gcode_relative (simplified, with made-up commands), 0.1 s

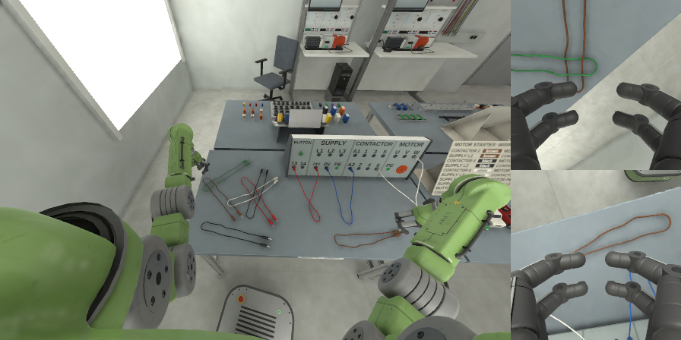R 468 -461 1049, 0 0 -100, 0 100 0, 19, tips 18 -18 131, 18 18 131, -18 18 130, -18 -17 131. L 546 435 991, -1 0 -100, -85 53 1, 40, tips 18 28 131, 18 -27 131, -18 -27 131, -18 27 131. Base. Head 14 50. Camera 108 19 1664, 62 16 -77, 25 -97 0

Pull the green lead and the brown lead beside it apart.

T1 G91 G1 X0.2 Y0.3 Z0.0 A0.0 B0.0 C0.0 S19.0
T2 G91 G1 X-0.5 Y-0.1 Z-15.4 A0.0 B-0.1 C0.3 S46.1
